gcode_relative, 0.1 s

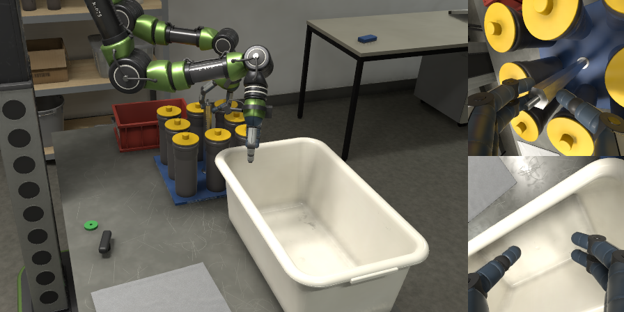R 478 -481 333, -1 1 -100, 43 90 0, 61, tips 0 -39 145, 12 39 147, -12 38 146. L 493 -65 273, -47 15 -87, 83 -26 -49, 25, tips 0 21 144, 12 -22 147, -12 -21 147. Base. Camera -24 -1627 1038, 32 80 -50, 94 -35 4

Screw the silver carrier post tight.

T1 G91 G1 X0.0 Y0.0 Z0.0 A0.0 B0.0 C0.0 S61.3
T2 G91 G1 X0.0 Y0.8 Z0.1 A0.0 B0.0 C10.8 S41.0
T2 M100 (thumb) 0.0 4.0 0.5
T2 M100 (index) 0.0 -3.7 0.0
T2 M100 (middle) 0.0 -3.6 0.0
